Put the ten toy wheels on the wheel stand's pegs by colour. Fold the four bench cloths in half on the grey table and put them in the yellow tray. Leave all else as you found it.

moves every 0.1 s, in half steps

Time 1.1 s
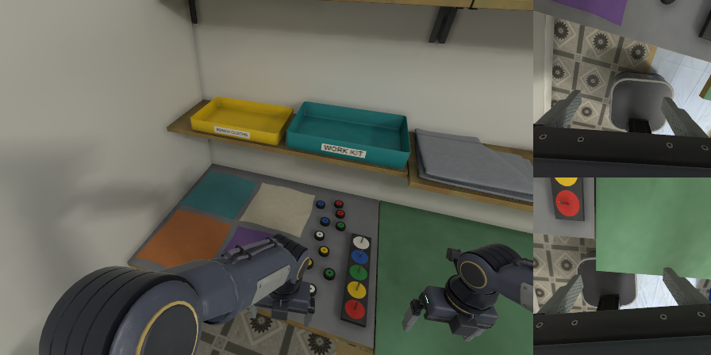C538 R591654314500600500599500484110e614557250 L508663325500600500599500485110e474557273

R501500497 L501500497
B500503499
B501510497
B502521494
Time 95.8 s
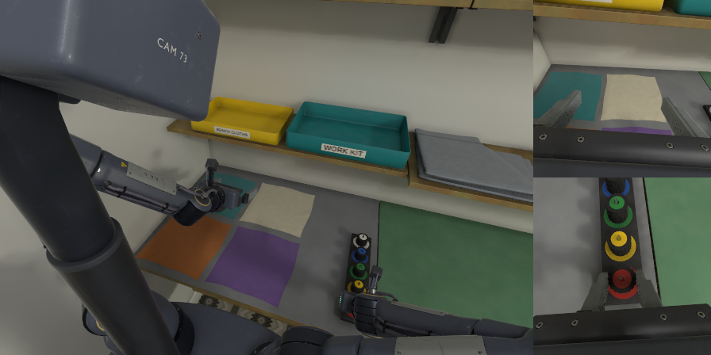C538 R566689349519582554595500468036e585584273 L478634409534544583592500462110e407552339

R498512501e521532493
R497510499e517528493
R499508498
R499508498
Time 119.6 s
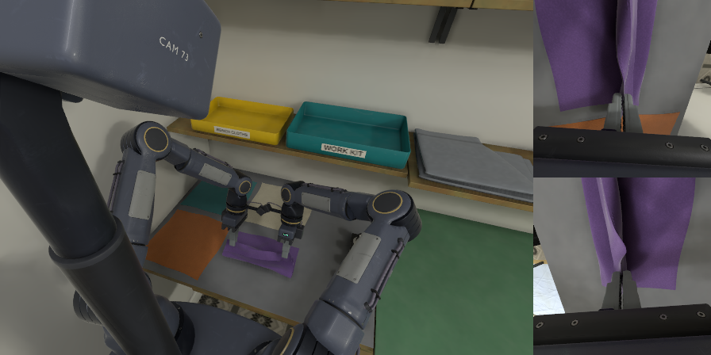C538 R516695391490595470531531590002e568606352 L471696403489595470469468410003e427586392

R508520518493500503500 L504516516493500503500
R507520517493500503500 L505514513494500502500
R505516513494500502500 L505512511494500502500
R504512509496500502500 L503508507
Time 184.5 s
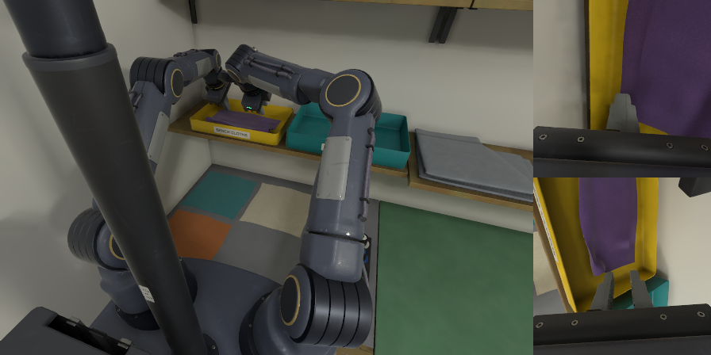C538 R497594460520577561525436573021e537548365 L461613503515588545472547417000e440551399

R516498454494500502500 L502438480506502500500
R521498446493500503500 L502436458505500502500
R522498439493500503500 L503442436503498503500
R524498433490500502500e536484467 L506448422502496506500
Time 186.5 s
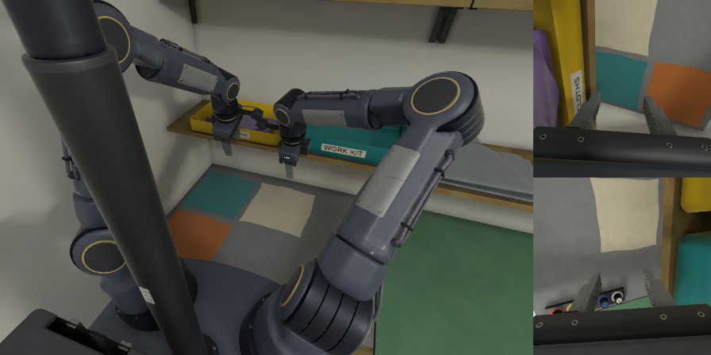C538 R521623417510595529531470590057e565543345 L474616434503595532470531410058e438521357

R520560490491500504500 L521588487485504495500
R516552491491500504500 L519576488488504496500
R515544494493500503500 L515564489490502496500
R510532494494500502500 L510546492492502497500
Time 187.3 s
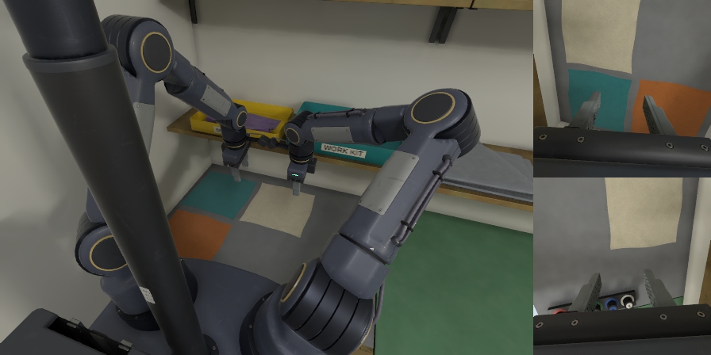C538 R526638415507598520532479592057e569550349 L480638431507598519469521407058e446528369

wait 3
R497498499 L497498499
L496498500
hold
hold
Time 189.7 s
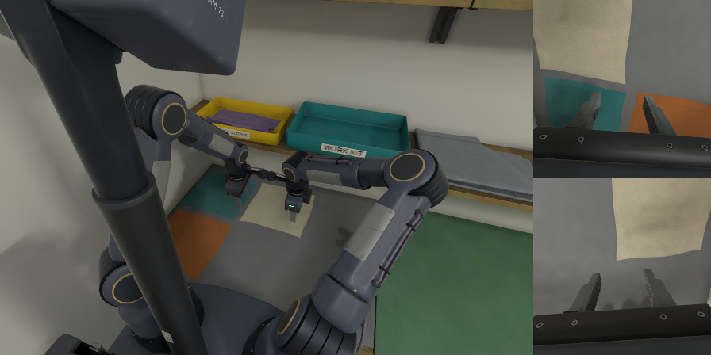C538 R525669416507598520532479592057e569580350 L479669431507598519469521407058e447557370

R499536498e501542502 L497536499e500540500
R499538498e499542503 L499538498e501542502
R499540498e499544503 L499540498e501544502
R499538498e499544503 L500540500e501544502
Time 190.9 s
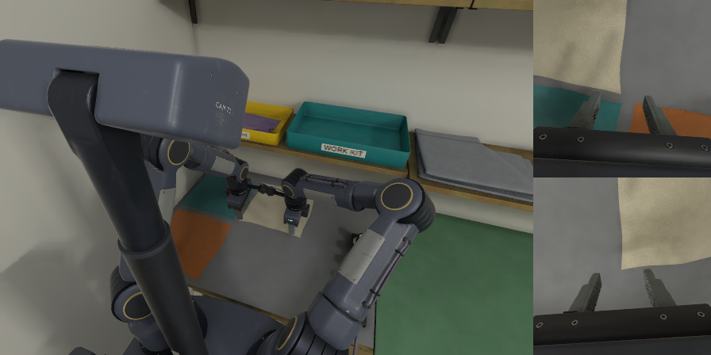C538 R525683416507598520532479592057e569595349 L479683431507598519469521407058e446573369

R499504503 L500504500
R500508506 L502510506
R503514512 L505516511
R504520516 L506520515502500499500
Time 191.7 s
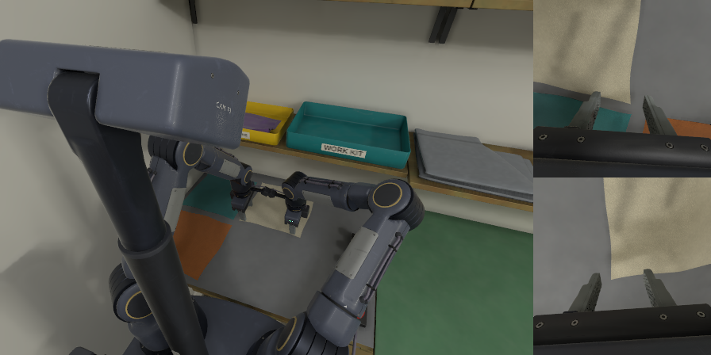C538 R527691423508598520532478592057e568601356 L482691438507598520469521408058e452579376

R507528527 L511528526
R507526527 L509526527
R509522527 L508522525
R508518525502498499500 L507518523
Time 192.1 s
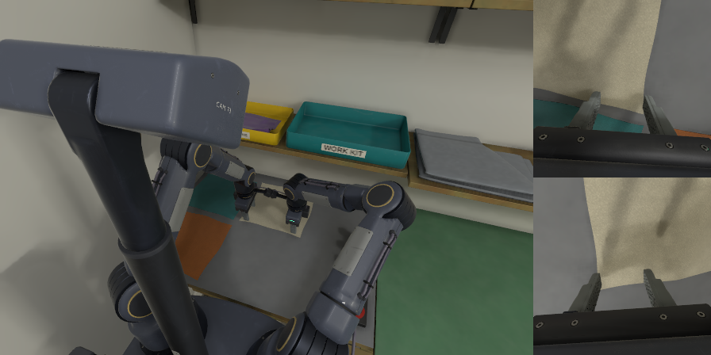C538 R529697429508598520532478592057e568607360 L484697444507598521469522408058e455584382

R505512517 L507512517
R503506512 L503508512
L500502506502500499500
R500500500
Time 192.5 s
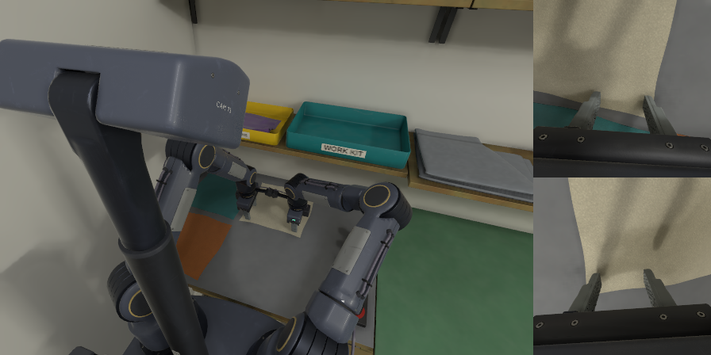C538 R530699432508597521531478592057e567609362 L485699447507597521469522408058e456586385

hold
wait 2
R499500498 L499500498
R499502498 L499502498
L499504498
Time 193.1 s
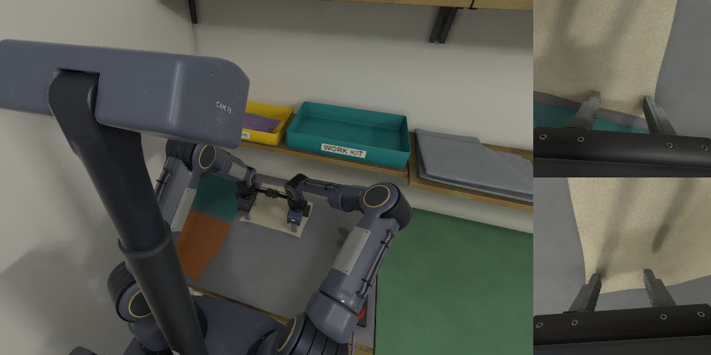C538 R530700432508597521531477592057e567609362 L485700447507597521469522408058e456586385

R500502500 L500504500
R500502500 L500502500
R500504500 L500502500
L500502500
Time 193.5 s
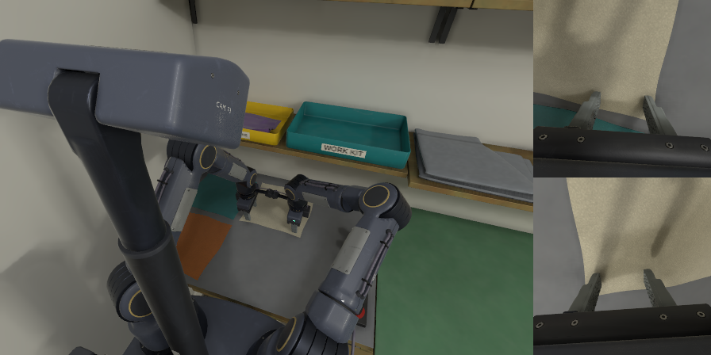C538 R530700432508597521531477592057e567609362 L485700447507597521469522408058e456587385

R499502498 L499502498
R498504496 L498504496
R496502491 L496504491
R493504483 L493504483
R492504475 L491506473
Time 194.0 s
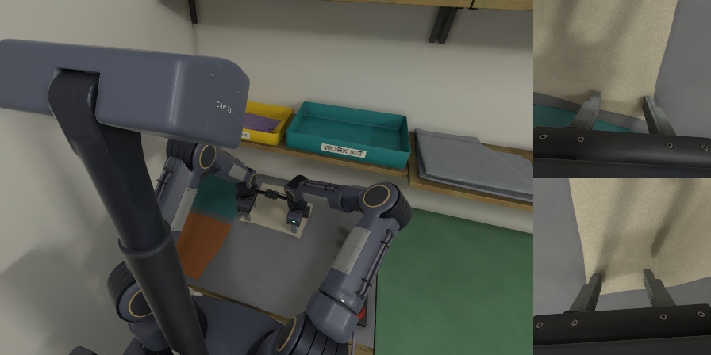C538 R530700431508597522531477592056e567608362 L485700446507597522469523408057e456586385

R489506468 L488506466
R487508464 L486508462
R486508460498500501500 L484510461
R487510460 L486510460
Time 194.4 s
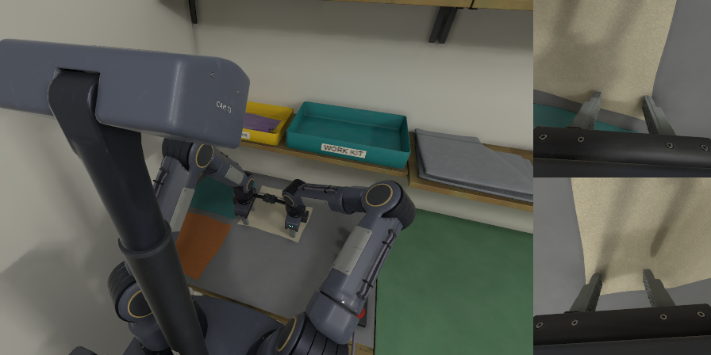C538 R528700425507597522531477592056e567605360 L483700440508597522469524408056e455584382

R487510460 L485512459
R487510458 L484512457
R485512459 L481514456
R487512458 L482514458
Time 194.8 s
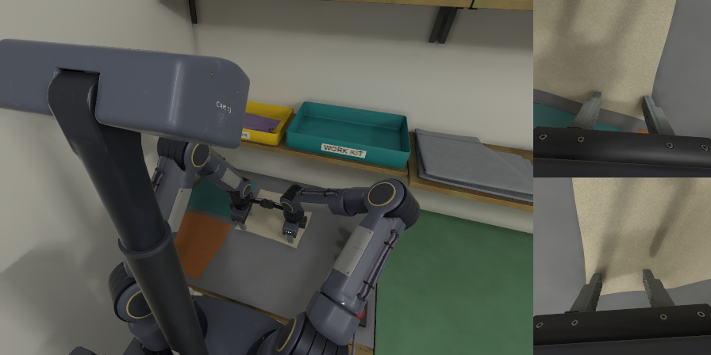C538 R525700419507597522531477592055e567602357 L481700434508597523469524408055e454581379

R487512458 L481514456
R487512458 L481514454
R486512456 L483514453
R486512456 L481514454
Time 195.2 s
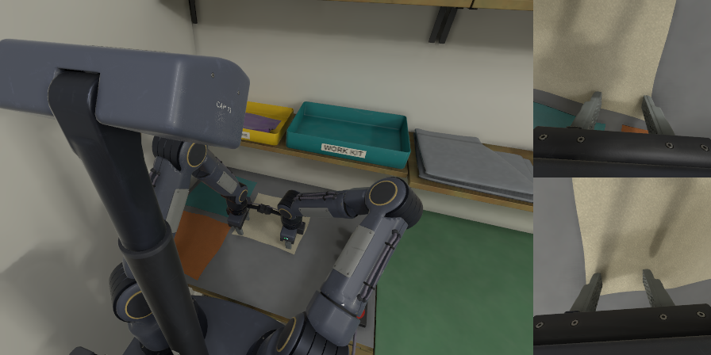C538 R523700412507597522531477592055e567599355 L479700427508597523469524408055e453578375

R486512456 L481514454
R486512456 L481514454
R486512456 L481514454
R486512456 L481514454
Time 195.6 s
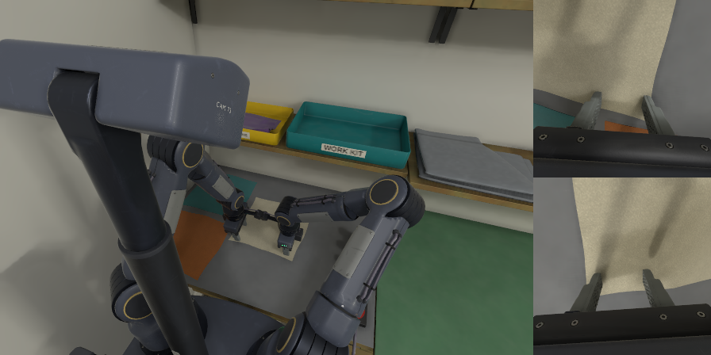C538 R521700405507597522531477592055e566597353 L476700420508597523469524408055e452576372

R486512456 L481514454
R488512455 L481514454
R488512455 L481514454
R486512456 L481514454
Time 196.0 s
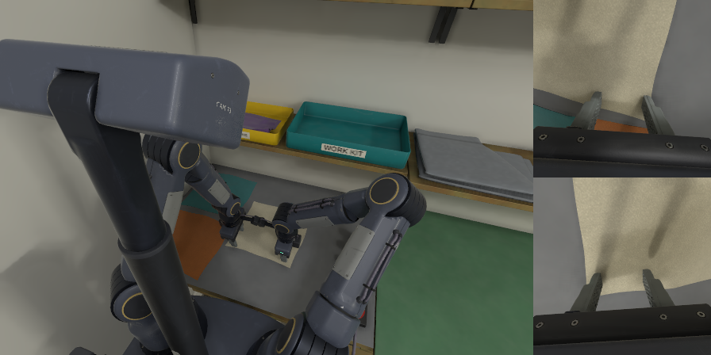C538 R518700398507597522531477592055e565594352 L474700414508597523469524408055e452574368

R486512456 L481514454
R486512456 L481514454
R487512458 L481514456
R488512462 L483514459
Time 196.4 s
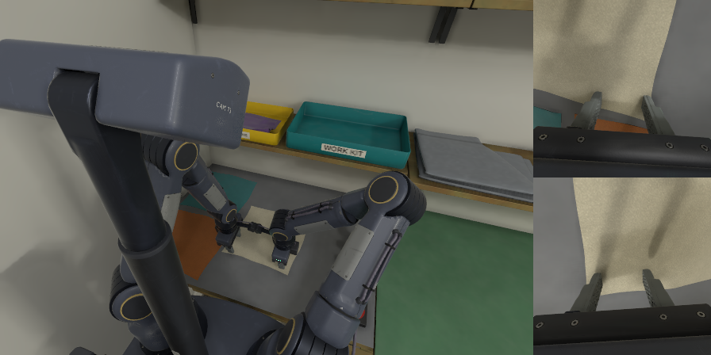C538 R516700392507597522531477592054e563592351 L472700407508597523469524408055e451572365

R491512469 L484514468
R494510476 L487512473
R497510482
R496510486
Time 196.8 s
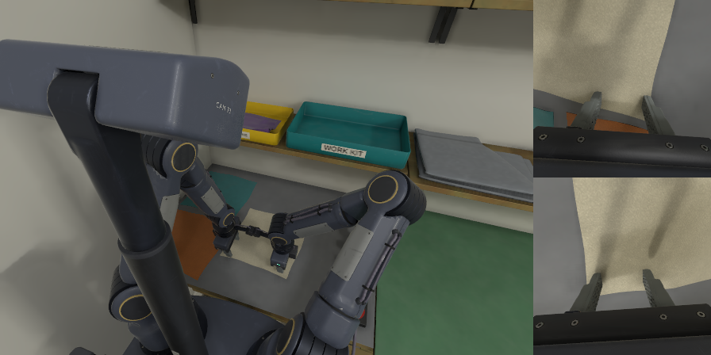C538 R515700389507597522531477592055e563591350 L471700404508597522469524408055e451572363

hold
hold
R499506492 L492506490
R501498497496500500500 L494500496496500502500
R505490507 L499490509494500502500
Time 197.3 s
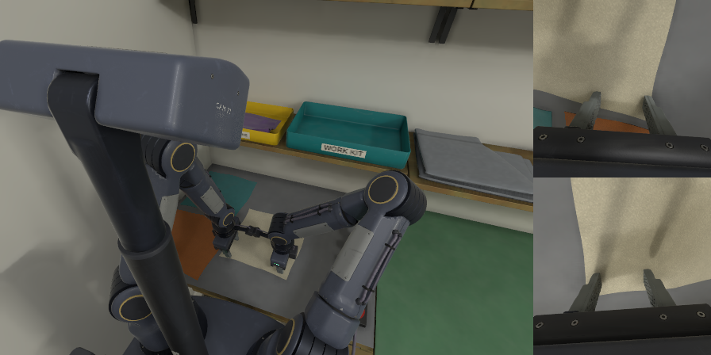C538 R515700388507598520531478592057e563591350 L470700403507598521469522408058e450572363

R508482518496500502500 L507482521494500502500
R514484529493500503500 L514484533491502504500
R519494535487500505500 L517496541487502505500
R523502538484500504500 L519504546485500506500
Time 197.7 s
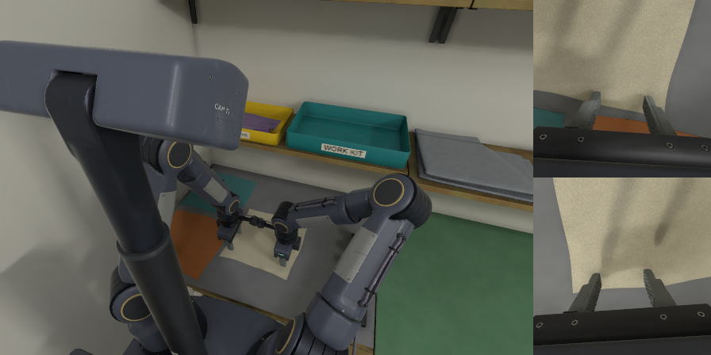C538 R518698394505599514532485594057e566593349 L473698410505599514467515407058e448573368

R525504539486500504500 L519504546487500505500
R524504537487500505500 L519504546486500504500
R522506536487500505500 L518506542488500503500
R518512534488500503500 L516510539491500504500
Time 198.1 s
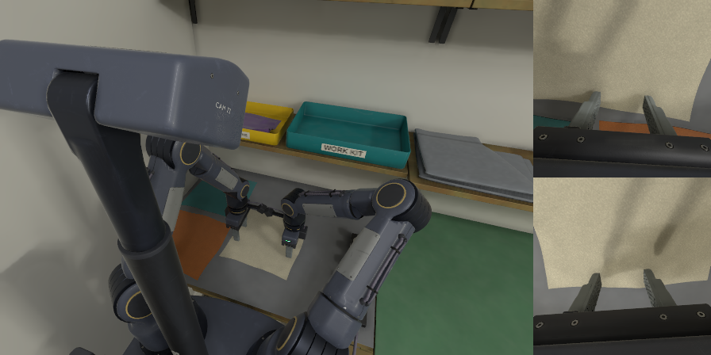C538 R523699402501600504532496595057e569599353 L477699420501600504467504406058e451578377

R513516525492500501500 L512514530493500503500
R508516514496500502500 L507516517494500502500
R504514505498500501500 L501516508
R501508502 L501508502
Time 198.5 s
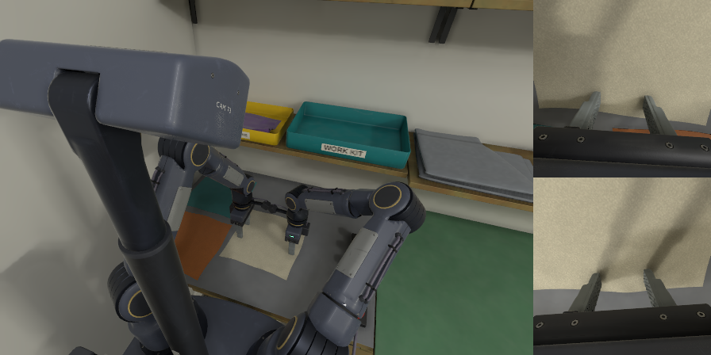C538 R525702406500600499532501595057e570604356 L479702425499600499467499406058e453583382

L499502498499500498500
L499502498
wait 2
R499502498 L499502498
R499504498 L499504498
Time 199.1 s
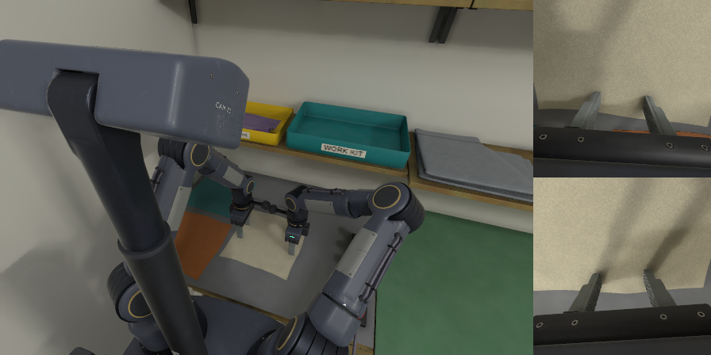C538 R525703406500600499532500595057e570604356 L479703425500600499467499406058e453583383

R499504498 L499506498
R499506498
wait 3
R499504498
hold
R499504498500500500493 L499504498498500501493
hold
hold
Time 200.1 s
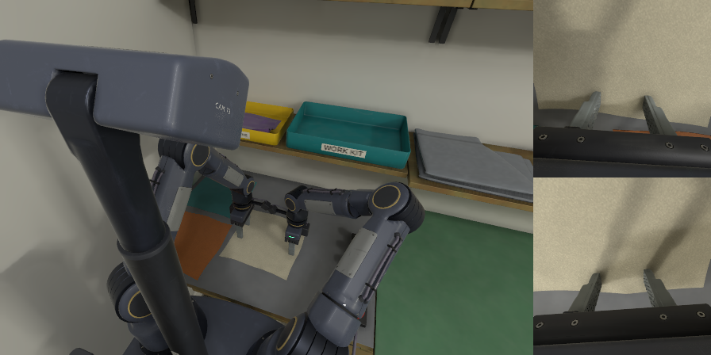C538 R525703406501600500532500595057e570604356 L479703425500600499467499406058e453583383

R499506498 L499504498500500500504
hold
R499504498 L498506496498500501500
R499504498498500501492 L498506496498500501492
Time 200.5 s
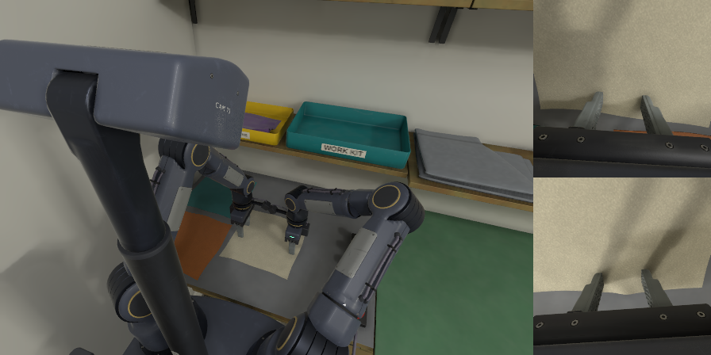C538 R525703407500600500532500595051e570604356 L479703425499600500467500406052e453584383

hold
hold
L498504496498500501504
R498506496500500500493 L498504494498500501493
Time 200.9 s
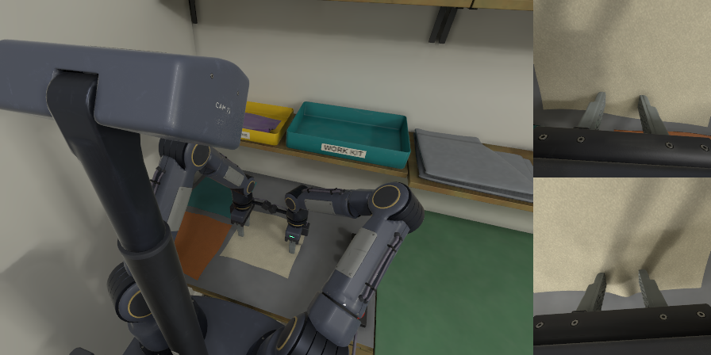C538 R525703407500600499532501595044e570604357 L479703425499600500467500405044e453584382

L498506494
R498504496
R498504496 L498506494498500501504
L498506494498500501490
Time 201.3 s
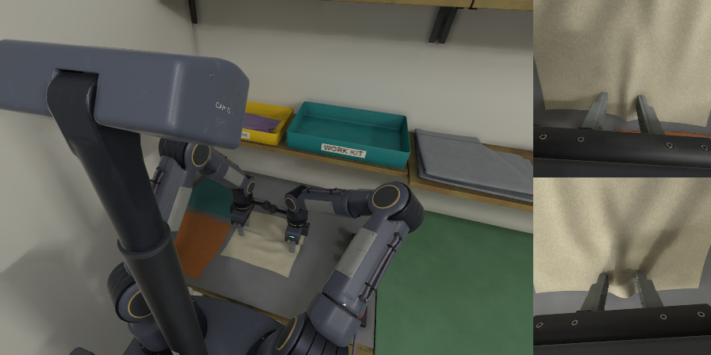C538 R525703407500600500532500595037e570604357 L479703425499600500467500405039e453584382

hold
R498506496498500501493
hold
hold
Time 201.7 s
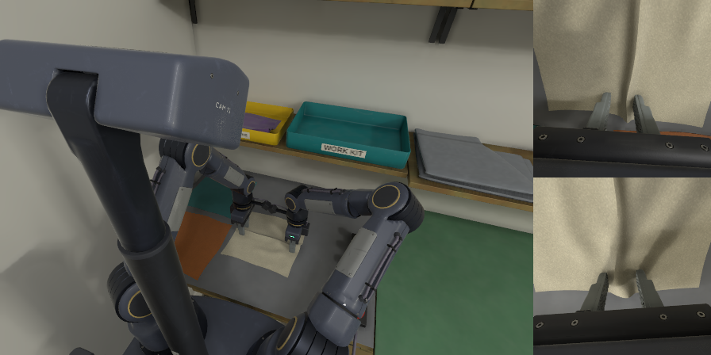C538 R525703407500600499532501595032e570604357 L479703425499600500467500405031e454584382

R499498498500500500500 L499498498500500500500
hold
L499500498500500500503
R499500498
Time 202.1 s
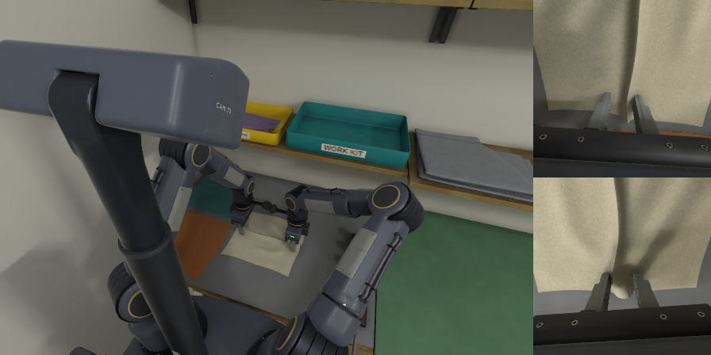C538 R526702407500600499532500595030e570604356 L479703425499600500467500405030e454583382

hold
hold
R499502498 L499502498
R499504498 L500504500
L499506498
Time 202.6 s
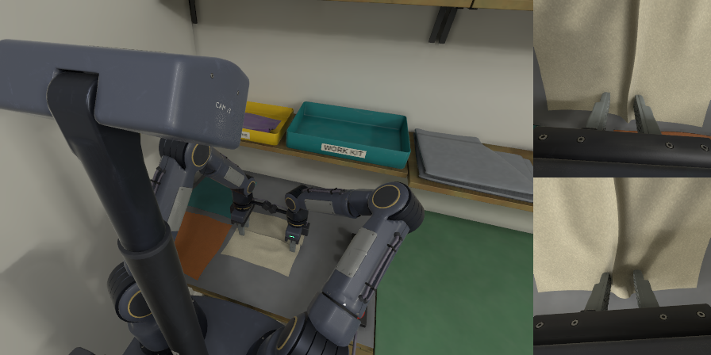C538 R526703407500600499532500595030e570604357 L479703425499600500467500405032e454583382

R499504498500500500490 L499506498500500500490
R499504498500500500490
R499504498500500500490
L497504499
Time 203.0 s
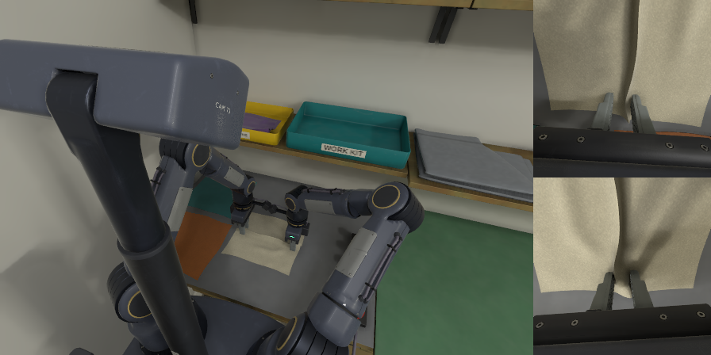C538 R526703407500600500532500595021e570604357 L479703425499600500467500405024e454584382

R499504498500500500495 L497504499500500500493
hold
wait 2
R499498498 L499498498
hold
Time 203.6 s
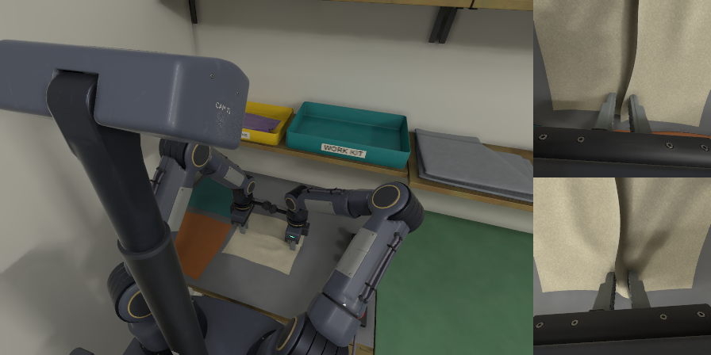C538 R526702407500600499532500595017e570604356 L479703425499600500467500405017e454583382

hold
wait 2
R500500500500500500492 L500500500500500500492
R500500500500500500492 L500500500500500500492
R499500498500500500492 L499500498500500500492
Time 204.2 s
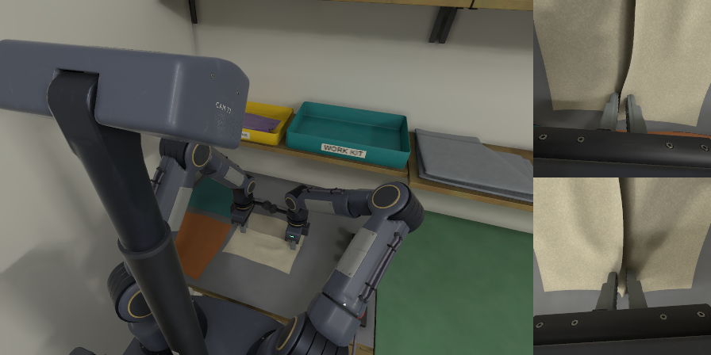C538 R526702407500600499532500595011e570604356 L479703425499600500467500405008e454584382

R499500498500500500494 L499500498502500499495
R499500498500500500494
R499500498500500500494 L498500501500500500500
hold
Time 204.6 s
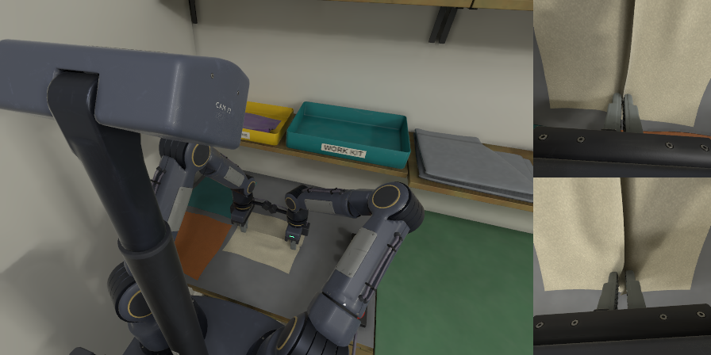C538 R526702407500600499532500595010e570604356 L479703425499600500467500405003e454583382

R499500498500500500495
R499500498500500500495
R499500498500500500495
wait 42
R497494499 L498494496
R497486497 L498486494
R496474495502500499500 L497474488
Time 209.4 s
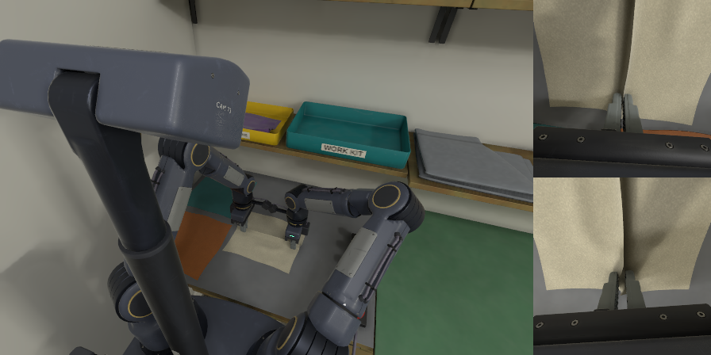C538 R525701407500600499532501595009e570603356 L479701425499600500467500405003e453583382

R496464491 L496466484
R495456489 L495458483499500498500
R494452490 L494454481
R491452484 L493452477
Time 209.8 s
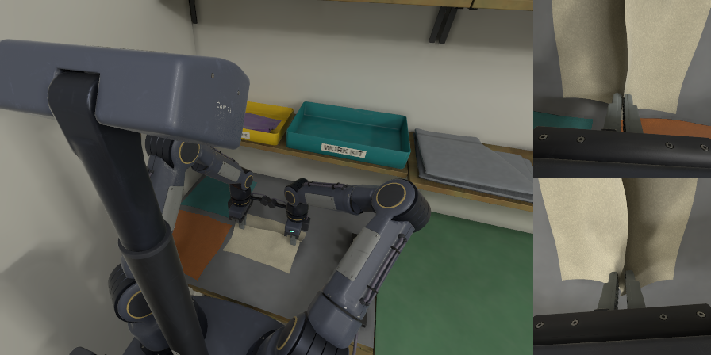C538 R524693405501600500532500595009e569598352 L478693422500600500467500405003e448577376

R491454478 L491456473
R491456473496500502500 L490458472498498501500
R489458470494500502500 L489458468494498502500
R489462468494502502500 L488460466494500502500
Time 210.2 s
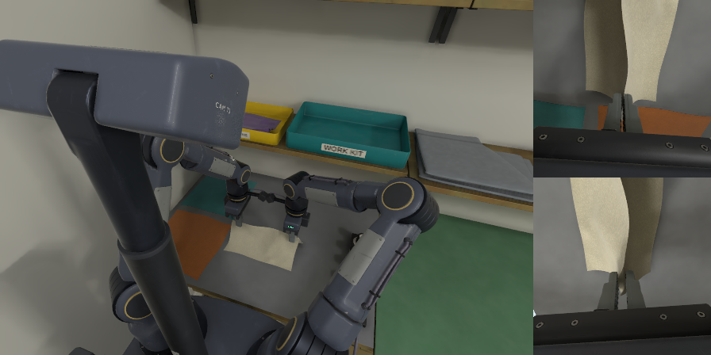C538 R523683400500600498532502595009e569592346 L476684416499600499468498405003e443572370

R487462464e503484477 L486460462494500502500
R486464462496500502500e503484475 L486464462494500502500
R486466460494500502500 L486466462494500500500
R485470459493500503500 L485470459494500500500
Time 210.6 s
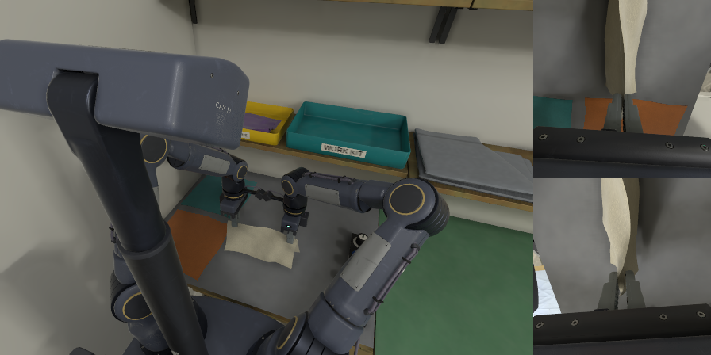C538 R520676392498600495533505594009e569588340 L474676408498600495468494405003e436568363

R484474457490500502500 L483472455493500503500
R485480454490500502500 L484478452491500504500
R484484452491500504500 L484482452491500504500
R485486454491500504500 L484486452491500504500e485494480
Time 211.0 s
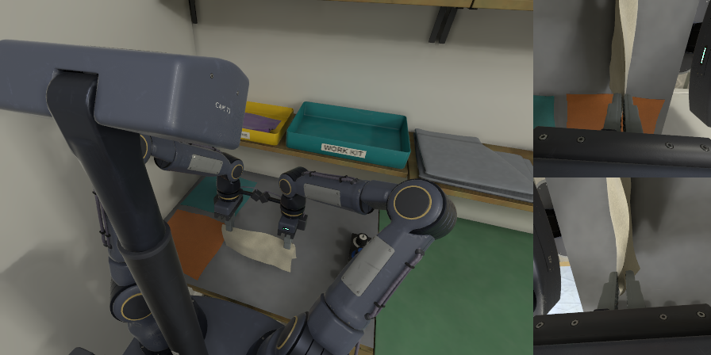C538 R517671382496599489532512594009e568584335 L470671398496599489468488406003e430566358

R486490460493500503500 L485490459493502503500
R488494472494500502500 L489492470494500500500
R492494482496500502500 L492494482494500500500
R495496489 L496498491
